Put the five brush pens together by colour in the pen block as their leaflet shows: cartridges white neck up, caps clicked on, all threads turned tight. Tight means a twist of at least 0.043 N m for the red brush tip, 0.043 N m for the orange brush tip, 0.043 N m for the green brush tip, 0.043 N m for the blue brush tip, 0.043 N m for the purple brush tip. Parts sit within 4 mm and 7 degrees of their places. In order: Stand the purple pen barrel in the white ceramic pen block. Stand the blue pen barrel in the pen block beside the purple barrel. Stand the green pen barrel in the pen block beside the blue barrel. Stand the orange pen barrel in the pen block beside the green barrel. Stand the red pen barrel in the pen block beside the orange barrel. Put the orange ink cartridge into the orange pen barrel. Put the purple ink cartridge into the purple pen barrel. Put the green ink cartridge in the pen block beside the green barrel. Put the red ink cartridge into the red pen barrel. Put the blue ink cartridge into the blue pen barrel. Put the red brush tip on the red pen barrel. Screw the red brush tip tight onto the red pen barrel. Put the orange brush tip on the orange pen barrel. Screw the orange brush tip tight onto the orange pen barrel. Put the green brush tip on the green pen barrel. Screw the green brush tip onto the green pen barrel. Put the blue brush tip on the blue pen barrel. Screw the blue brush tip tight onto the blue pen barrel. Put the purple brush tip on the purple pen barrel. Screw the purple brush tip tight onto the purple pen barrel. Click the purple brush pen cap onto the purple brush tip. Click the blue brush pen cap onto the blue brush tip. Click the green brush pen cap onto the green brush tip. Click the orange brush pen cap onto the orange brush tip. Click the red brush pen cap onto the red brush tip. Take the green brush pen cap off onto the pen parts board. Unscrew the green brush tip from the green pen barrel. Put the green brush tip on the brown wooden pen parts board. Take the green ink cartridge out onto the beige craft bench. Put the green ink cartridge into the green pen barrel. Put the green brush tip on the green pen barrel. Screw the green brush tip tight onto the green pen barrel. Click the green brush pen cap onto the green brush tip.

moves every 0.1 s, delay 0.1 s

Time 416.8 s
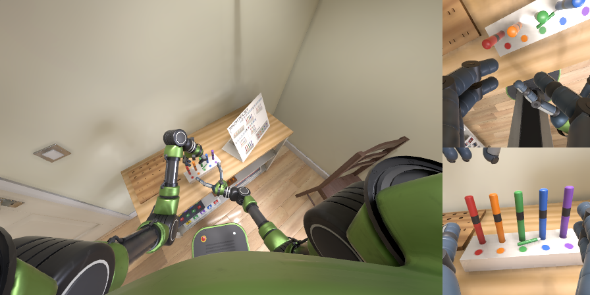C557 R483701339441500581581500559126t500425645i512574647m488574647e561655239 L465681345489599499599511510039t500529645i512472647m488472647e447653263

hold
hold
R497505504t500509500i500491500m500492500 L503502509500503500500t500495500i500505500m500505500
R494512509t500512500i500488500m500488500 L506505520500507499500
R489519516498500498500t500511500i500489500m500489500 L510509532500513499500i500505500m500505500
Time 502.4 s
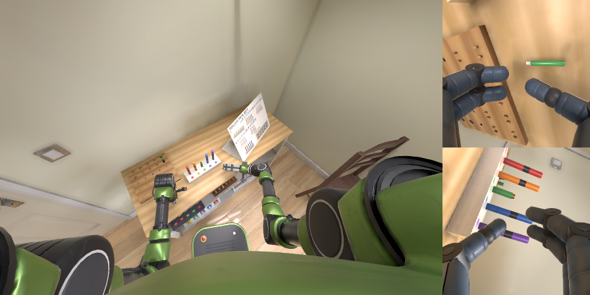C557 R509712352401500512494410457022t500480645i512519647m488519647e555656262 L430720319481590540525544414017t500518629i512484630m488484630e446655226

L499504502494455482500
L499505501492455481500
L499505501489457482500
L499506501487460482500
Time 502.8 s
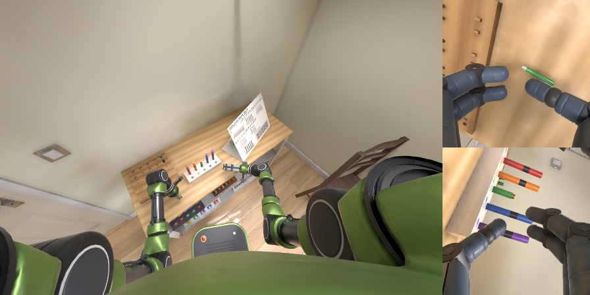C557 R509712352401500512494410457022t500480645i512519647m488519647e555656262 L430722319483595524576529442017t500518629i512484630m488484630e446656232

L499506500486467484500
L499505500488475486500
L499503500492485492500
hold
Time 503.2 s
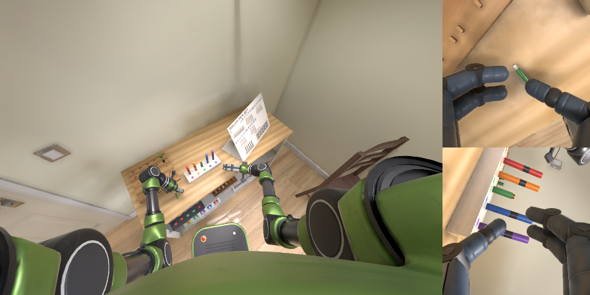C557 R509712352401501512494410457022t500480645i512519647m488519647e555656261 L430724319497600503598504479017t500518629i512484630m488484630e444656241

hold
hold
L500508498
L501517497501500499500
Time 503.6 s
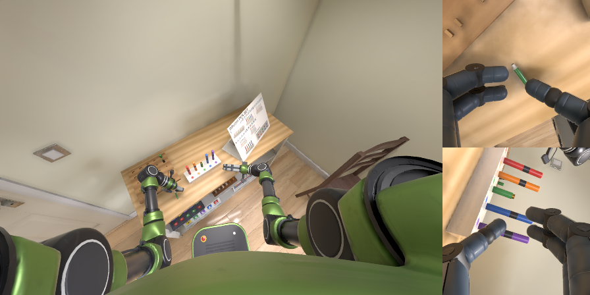C557 R509712352401500512494410457022t500480645i512519647m488519647e555656261 L430724319500600499599500484017t500518629i512484630m488484630e443656242

L501522497
L501521498
L500516499
L500511499
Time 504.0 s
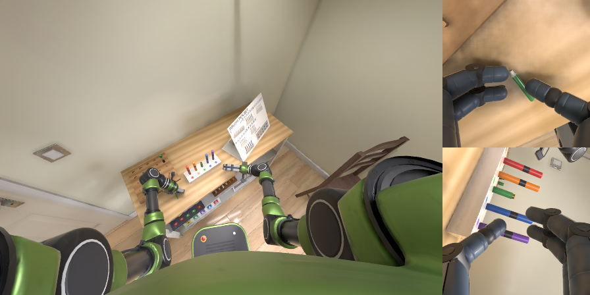C557 R509712352401501512494410457022t500480645i512519647m488519647e555656261 L430731319501600500599499485017t500518629i512484630m488484630e443656243

L500506500
hold
Lt500500501
Lt500497501i500504500m500504500
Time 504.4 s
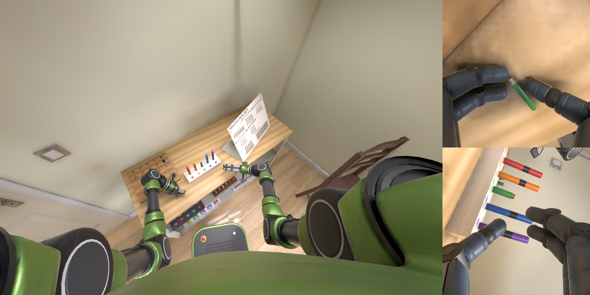C557 R509712352401500512494410457022t500480645i512519647m488519647e555656261 L430734319501600500599499484016t500517629i512484630m488484630e443656244

Lt500496501i500505500m500505500
Lt500496500m500505500
Lt500496500i500505500m500505500
Lt500496500i500505500m500505500
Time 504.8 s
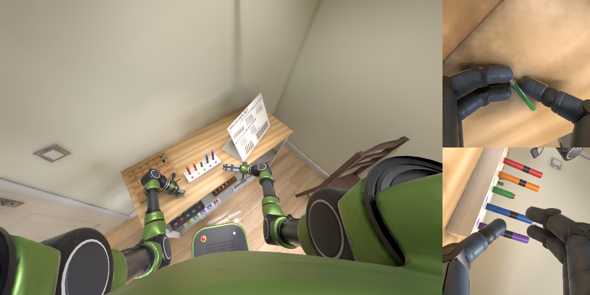C557 R509712352401500512494410457022t500480645i512519647m488519647e555656261 L430734319501600500599499484008t500513629i512488630m488489631e442656244

Lt500496501i500505500m500505500
Lt500496501i500505500m500505500
Lt500496501
Lt500500499i500500499m500501499
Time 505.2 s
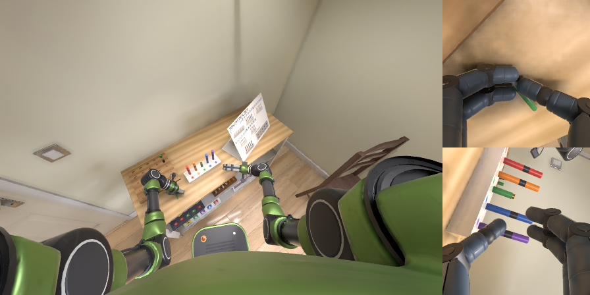C557 R509712352401500512494410457022t500480645i512519647m488519647e555656261 L430734319501600500599499484000t500509629i512494631m488493631e443656244

Lt500499499i500500499m500502498
Lt500499498i500500499m500503497
L500496499t500498499i500502500
L500492499
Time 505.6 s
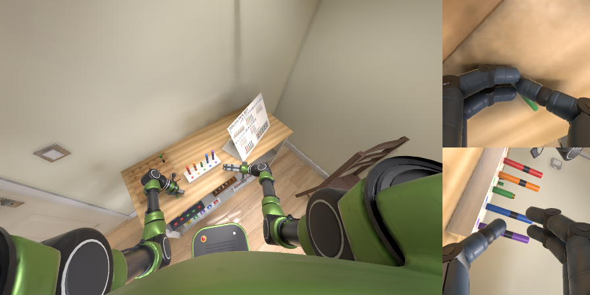C557 R509712352401500512494410457022t500480645i512519647m488519647e555656261 L430734319501600500599499484000t500508628i512495630m488493631e443656244

L500489499
L500489499m500504498
L500487499
L500486499
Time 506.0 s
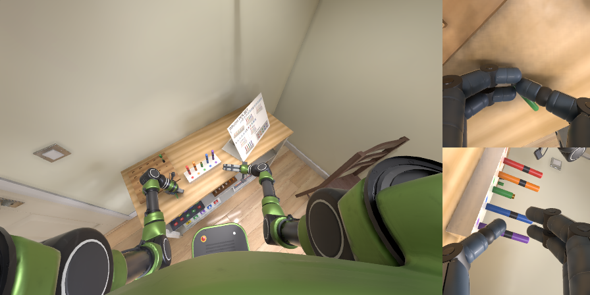C557 R509712352401500512494410457022t500480645i512519647m488519647e555656261 L430731319500600500599500484000t500508628i512496630m488493631e443656243

L500485499
L500485499
L500486499
L500488499
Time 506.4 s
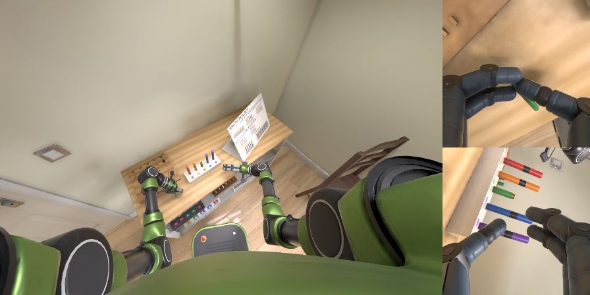C557 R509712352401500512494410457022t500480645i512519647m488519647e555656261 L430726319500600500599500484000t500508628i512496630m488494631e443656242

L501492499
hold
hold
hold
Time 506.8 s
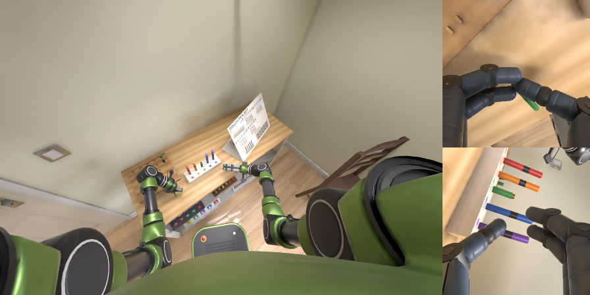C557 R509712352401500512494410457022t500480645i512519647m488519647e555656261 L430723319500600500599500484000t500508628i512496630m488494631e444656241

L503491503503500502500
L507481506505500504500
L512469510510500507500
L515462512514500509500
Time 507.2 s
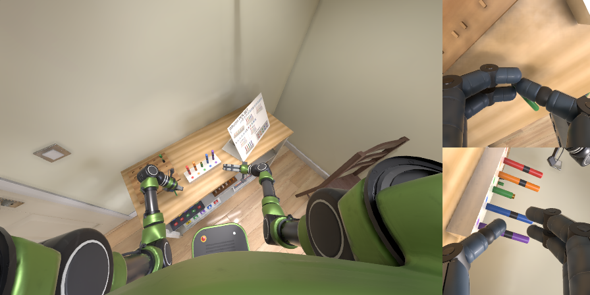C557 R509712352401501512494410457022t500480645i512519647m488519647e555656261 L432719320497600504599503485000t500508628i512496630m488494631e444656240

L517458514518500512500
L519457516521500515500
L520460517523500516500
L521464518524500516500
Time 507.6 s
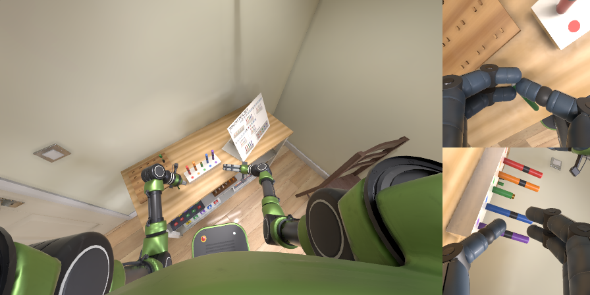C557 R509712352401500512494410457022t500480645i512519647m488519647e555656261 L437704327481595527597523487000t500508628i512496630m488494631e446656231

L521468519524499516500
L522472520524499516500
L523476521524500516500
L524478522524500516500
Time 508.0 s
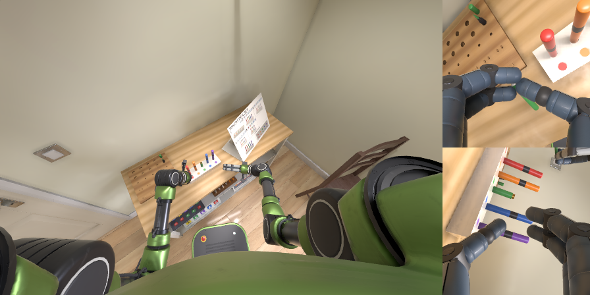C557 R509712352401500512494410457022t500480645i512519647m488519647e555656262 L445692335463577552590544498000t500508628i512496630m488494631e444655222

L525481524524500517500
L526484525524500517500
L528488528524500516500
L530493530524500516500
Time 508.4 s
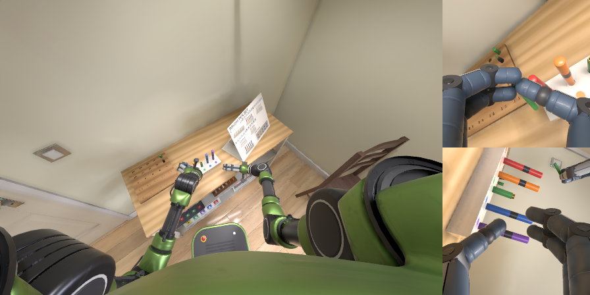C556 R509712352401500512494410457022t500480645i512519647m488519647e555656262 L454685344449549570578561515000t500508628i512496630m488494631e439654221

L531504531524500516500
L531515531523500516500
L528526527520501515500
L523532522516501512500
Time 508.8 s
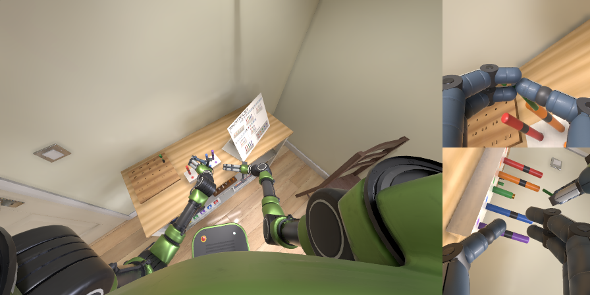C557 R509712352401501512494410457022t500480645i512519647m488519647e555656262 L464687356441516580565568534000t500508628i512496630m488494631e440656231

L515532513512501508500
L507526506508501505500
L502516501
Lt500499500m500504497
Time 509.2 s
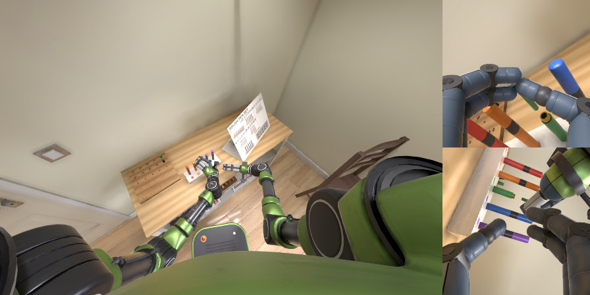C557 R509712352401500512494410457022t500480645i512519647m488519647e554656261 L470697361441498581558569544000t500508628i512496630m488494631e446656240

hold
hold
L499500499
hold
L499502499
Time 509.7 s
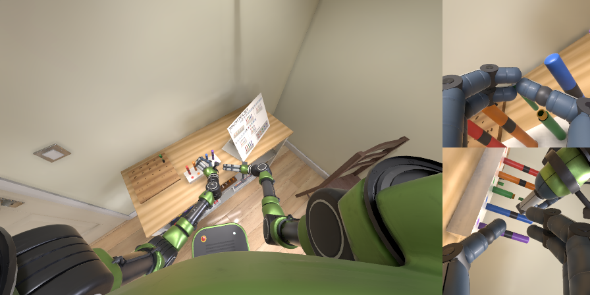C557 R509712352401500512494410457022t500480645i512519647m488519647e555656261 L470698361442498581558568544000t500508629i512496630m488494631e447656241

L498504499
L498506499
L499505499
L500503499
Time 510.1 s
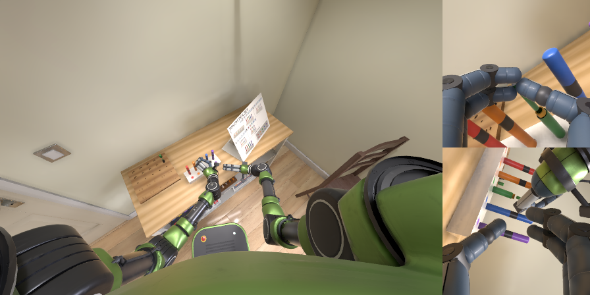C557 R509712352401500512494410457022t500480645i512519647m488519647e555656261 L469699361442498581558569544000t500508629i512496630m488494631e447656242

L500503499
hold
L499502499
hold
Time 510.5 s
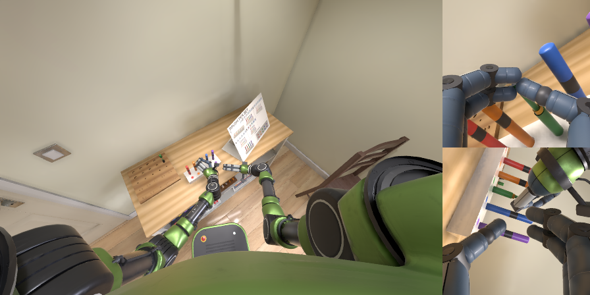C557 R509712352401500512494410457022t500480645i512519647m488519647e555656261 L469701361442498581558569544000t500508628i512496630m488494631e447656242

L500501499
hold
hold
hold
L499503499
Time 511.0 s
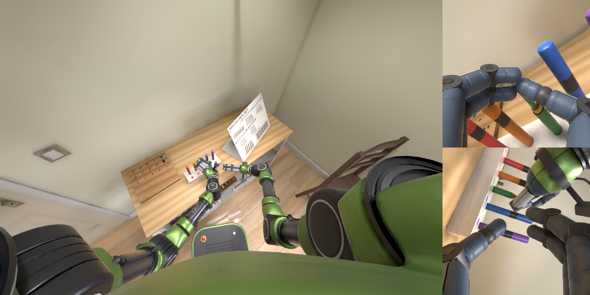C557 R509712352401500512494410457022t500480645i512519647m488519647e554656261 L469701361442498581558569544000t500508628i512496630m488494631e447656242

L499507499500500499500
L499511499501500498500
L499512500501500498500
L499512499500500498500
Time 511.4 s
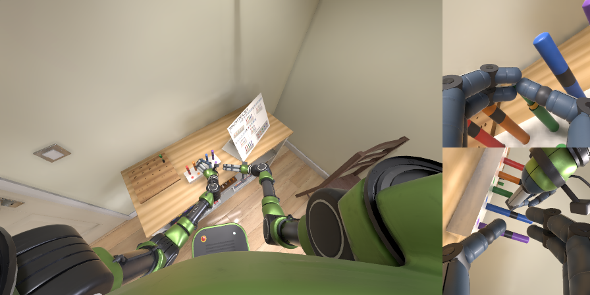C557 R509712352401500512494410457022t500480645i512519647m488519647e555656261 L469704361442498581559567544000t500508628i512496630m488494631e448656243

L499510499
L499508499
L499506499t500499500
Lm500501499
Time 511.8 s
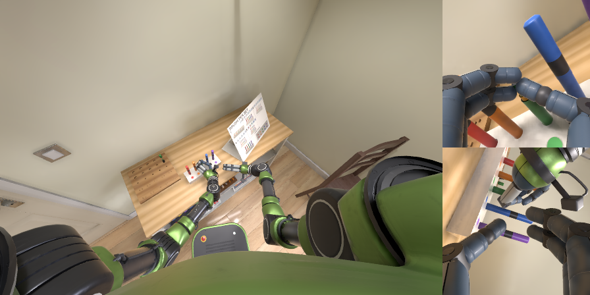C557 R509712352401500512494410457022t500480645i512519647m488519647e554656261 L469708361442499581560567544000t500508629i512496630m488494631e449656245

Lt500501500i500499500m500499500
Lt500503500i500498500m500498500
Lt500504500i500496500m500497500
Lt500505500i500495500m500495500
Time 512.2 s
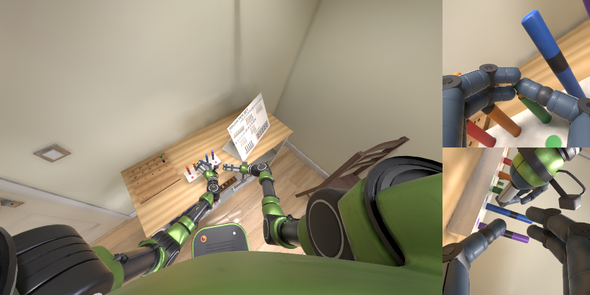C557 R509712352401500512494410457022t500480645i512519647m488519647e555656261 L469709361442499581560567544000t500510629i512495630m488492631e449656245

Lt500507501i500489501m500492500
hold
hold
hold
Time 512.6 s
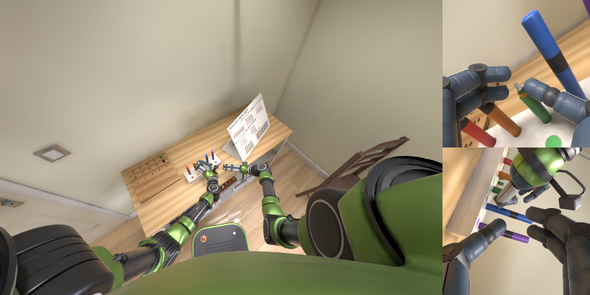C557 R509712352401500512494410457022t500480645i512519647m488519647e555656261 L469709361442499581560567544014t500517629i512485631m488485631e449656245

L501499498
L506499491
L511496483
L514484480
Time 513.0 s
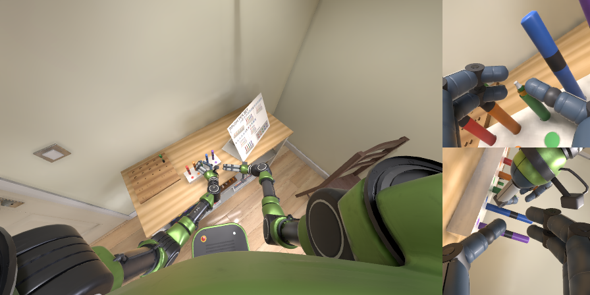C557 R509712352401500512494410457022t500480645i512519647m488519647e555656261 L470709360442499581560567544016t500518629i512484631m488484631e449656245

L513469481
L509457487
L504453491
L502458496
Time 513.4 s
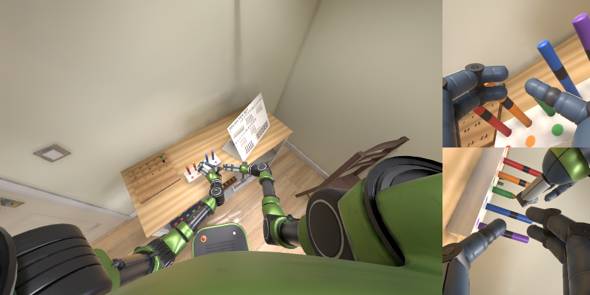C557 R509712352401500512494410457022t500480645i512519647m488519647e554656261 L474700354442499581560567544016t500518629i512484631m488484631e445656239

L501466497
L500479499
L500490499
hold
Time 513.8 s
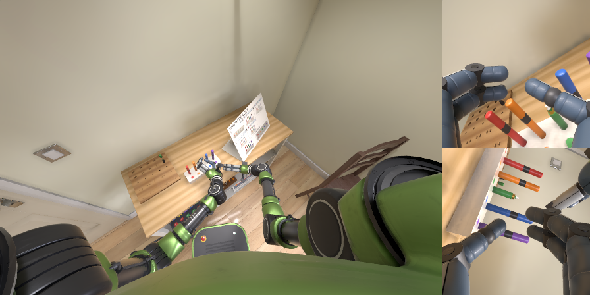C557 R509712352401500512494410457022t500480645i512519647m488519647e555656262 L475686353442499581560567544016t500518629i512484631m488484631e442656236

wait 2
Lt500502502i500498502m500497502
Lt500515512i500486511m500486511
Lt500536518i500465517m500465517
Lt500548513i500455513m500456513
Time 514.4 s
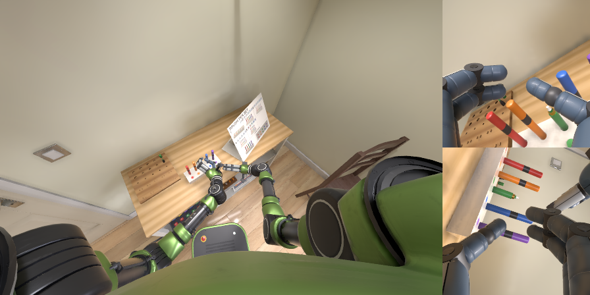C557 R509712352401500512494410457022t500480645i512519647m488519647e555656261 L475686353442499581560567544019t500519631i512482632m488482632e442656236

Lt500540504i500461505m500461505
hold
Lt500511498i500487498m500487498
Lt500504499
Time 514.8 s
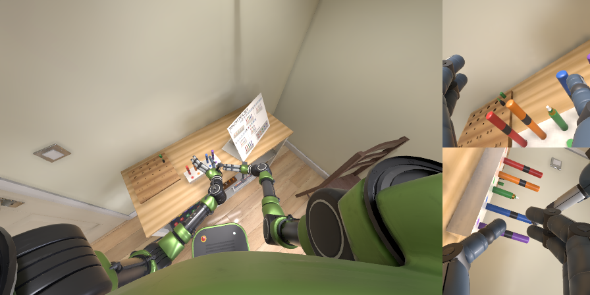C557 R509712352401500512494410457022t500480645i512519647m488519647e555656261 L475686353442499581560567544121t500571647i512433648m488433648e442656236

Lm500496499
L496495500t500491500i500508500m500508500
L490488501t500488500i500512500m500511500
L483478503t500489499i500511499m500510499
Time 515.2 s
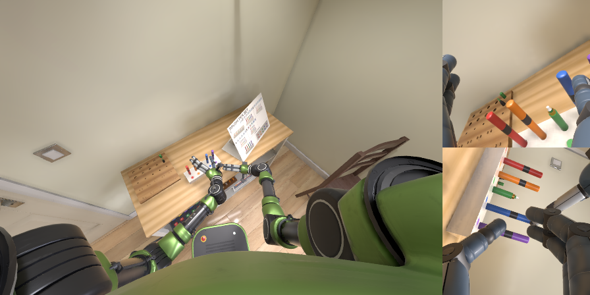C557 R509712352401500512494410457022t500480645i512519647m488519647e555656261 L475686353442499581560567544126t500573646i512429647m488429647e442656236

L477470504501500501500t500490499i500510499m500509499
L473467505500500505500t500489500i500511500m500510500
L472468505499500512500t500488500i500512500m500512500
L469472506497500521500t500488500i500512500m500512500
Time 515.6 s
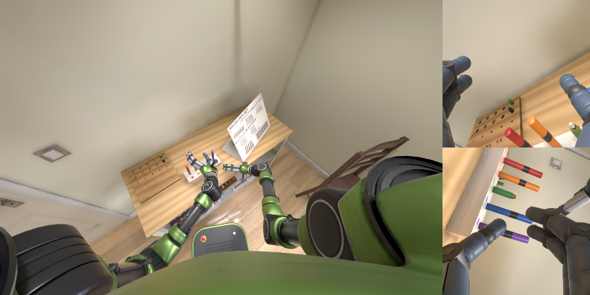C557 R509712352401500512494410457022t500480645i512519647m488519647e555656261 L467677355442498581559568544097t500557645i512444646m488443647e440656232

L465476507493500529500t500488500i500512500m500511500
L461482508488500535500t500488500i500512500m500512500
L459489508484501539500t500488500i500512500m500512500
L460496507480503540500t500488500i500512500m500512500
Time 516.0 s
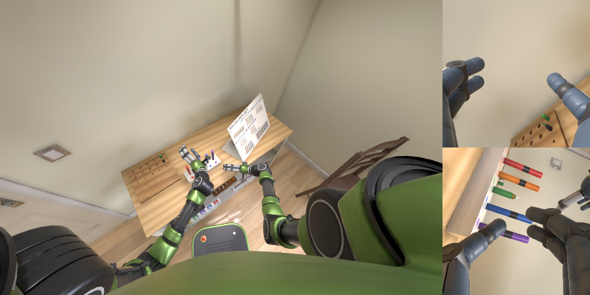C557 R509712352401500512494410457022t500480645i512519647m488519647e555656262 L455667358445486582534586537067t500543646i512459647m488457647e440656229

L462501507477504539500t500488500i500512500m500512500
L464504506475505536500t500488500i500512500m500512500
L466507506473506534500t500493500i500507500m500508500
L468508506472507532500t500496499i500503499m500504499
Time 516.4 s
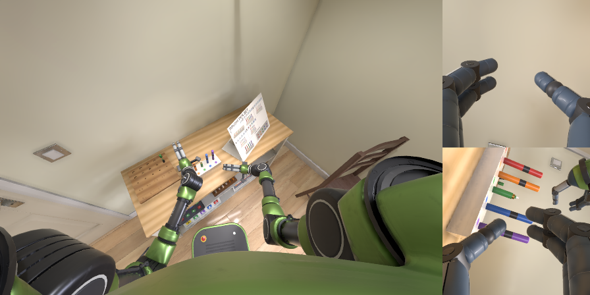C557 R509712352401500512494410457022t500480645i512519647m488519647e555656262 L441667362457485589488599511038t500528646i512473647m488472647e441655227

L469510506471508529500t500497500i500503500m500503500
L470511506470510527500t500497499m500503499
L471512505469511525500t500493498i500506499m500506499
L473514505469512523500t500499500i500501500m500501500
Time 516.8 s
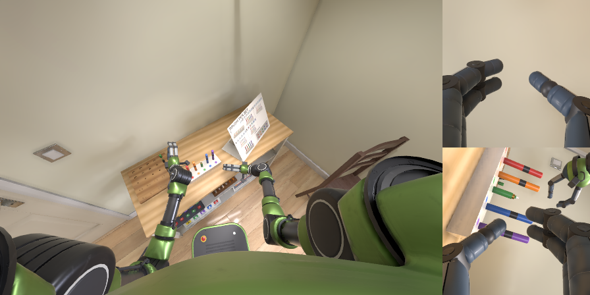C557 R509712352401500512494410457022t500480645i512519647m488519647e555656261 L430671364469504595451585481028t500523645i512478646m488477646e443656229

L474516506468513521500t500496499i500504499m500504499
L474518506466515519500t500503501i500499500m500499500
L475519506465516517500t500498500i500503500m500503500
L476522506464518515500t500502501i500499501m500499501
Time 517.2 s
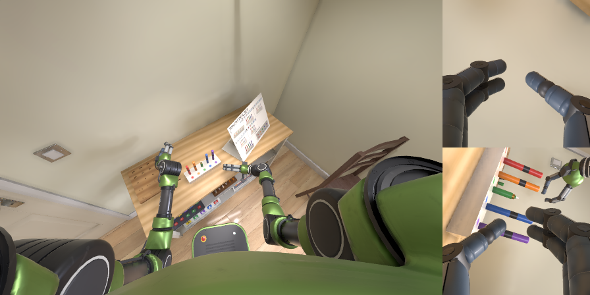C557 R509712352401500512494410457022t500480645i512519647m488519647e555656262 L420678367480535591426556462022t500519644i512481646m488480646e445656236

L477524506463520513500
L478528506460522510500
L478531507458523507500i500499500
L478535508456524504500
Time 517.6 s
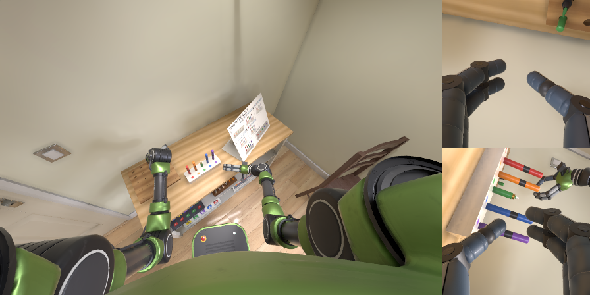C557 R509712352401501512494410457022t500480645i512519647m488519647e555656261 L412688369491571570410524464024t500521645i512480647m488480646e443655251

L479537508455523501500
L480536507458520498500
L482535506465514495500
L486533503475508496500
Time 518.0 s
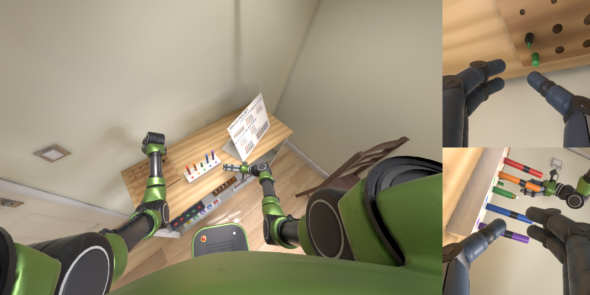C557 R509712352401501512494410457022t500480645i512519647m488519647e555656261 L404702371503597523402507484024t500521645i512480647m488480647e437648276

L491532501487504498500
L496525499
L498514498
hold
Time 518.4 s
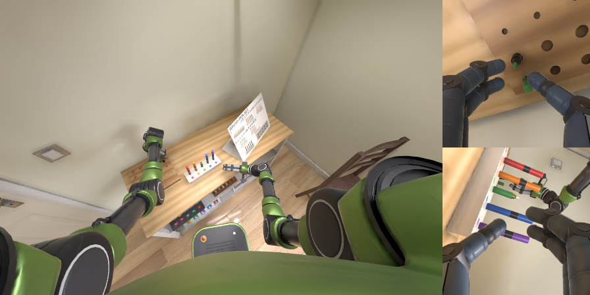C557 R509712352401501512494410457022t500480645i512519647m488519647e555656260 L400714371508600500401508490024t500521645i512480647m488480647e433639290

hold
hold
L501509500
L502518501
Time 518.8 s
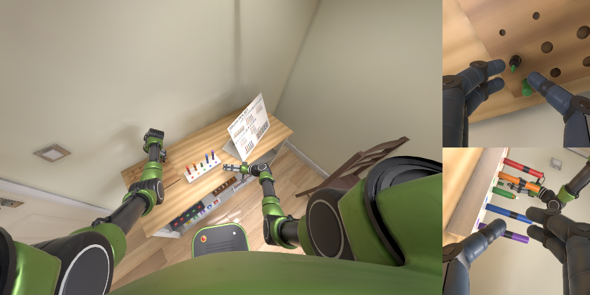C557 R509712352401500512494410457022t500480645i512519647m488519647e555656261 L400715371508600501401508490024t500521645i512480647m488480647e432639291

L502524500
L501523500
L501519499
L500513499t500497500i500504500m500504500
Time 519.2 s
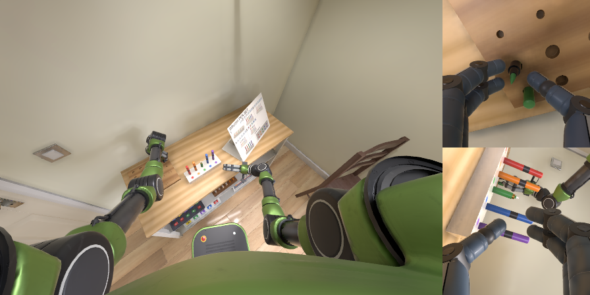C557 R509712352401501512494410457022t500480645i512519647m488519647e555656261 L400723372508600500401508490024t500521645i512480647m488480647e432637294

Lt500496500i500505500m500505500
L500502498t500496500i500505500m500505500
Lt500496500i500505500m500505500
L501501499500500500500t500496500i500505500m500505500
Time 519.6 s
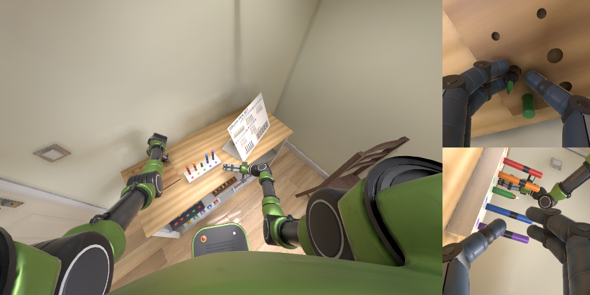C557 R509712352401500512494410457022t500480645i512519647m488519647e555656261 L400726372507600501401507490017t500518645i512484647m488484647e431635296

Lt500496501i500505500m500505500
Lt500496501i500505500m500505500
L502501498t500496501i500505500m500505500
Lt500501500i500501500m500503500
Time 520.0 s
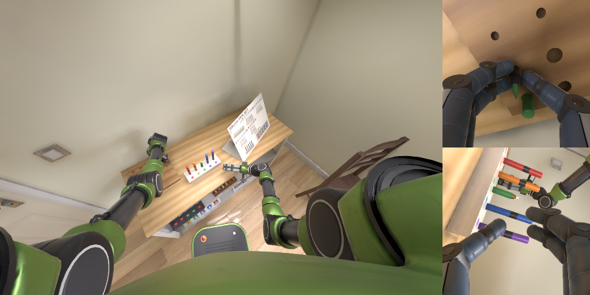C557 R509712352401500512494410457022t500480645i512519647m488519647e555656261 L400726372507600501401507490008t500514646i512489647m488489647e431635296

Lt500495497i500504498m500503498
Lt500490495i500507496m500506496
Lt500486494i500510496m500509496
R500500499499500501500 L501499498i500509496
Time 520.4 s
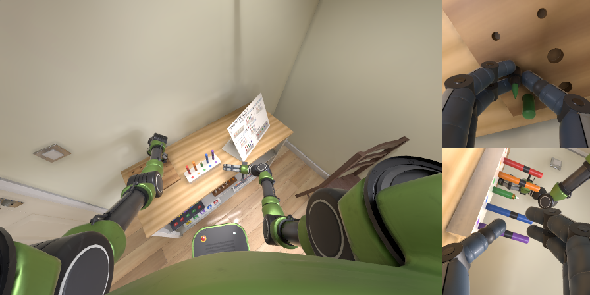C557 R509712352401500512494410457022t500480645i512519647m488519647e555656261 L400726372507600501401507490006t500514645i512490647m488491647e432635296

R495501499495501503500 L501492498t500489496
R489502499490503506500 L500483499i500510495m500509496
R483502499484506509500 L501471499
R481503499478508512500 L503463498
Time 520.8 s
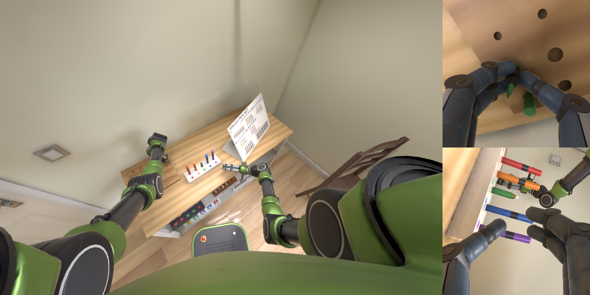C557 R507712352401498514497407462022t500480645i512519647m488519647e555656262 L400724372507600501401507490003t500511644i512491646m488491646e432636294

R481503499474509514500 L511455497500503500500
R482503498472510515500 L522452496500506499500
R483503498471510515500 L537455494499509499500
R484503498470510516500 L550461491499512498500
